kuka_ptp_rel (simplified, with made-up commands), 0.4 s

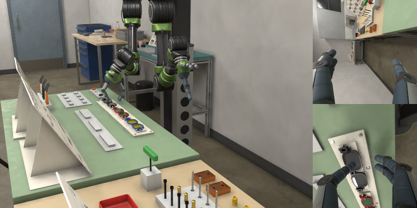R joints -65 16 101 -40 -98 -121, 357 194 917, 5 1 -100, -99 11 -4, 44, tips 0 -30 144, 12 31 147, -12 31 147. L joints 80 0 140 0 -108 0, 160 690 1086, 17 94 -31, -5 -31 -95, 126, tips 0 75 145, 12 -74 147, -12 -74 147. Torso joints 619. Base. Camera 862 1908 1429, -39 -87 -30, -91 41 -2

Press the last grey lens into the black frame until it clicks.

R: PTP_REL {A1 0.22, A2 0.56, A3 2.52, A4 -0.22, A5 -2.25, A6 -2.04}
R: GRIP(50.5)
R: SET_thumb({thumb_x 0.0, thumb_y -1.0, thumb_z 0.4})
L: PTP_REL {A1 0.08, A2 -0.08, A3 0.17, A4 0.06, A5 -0.05, A6 -0.04}
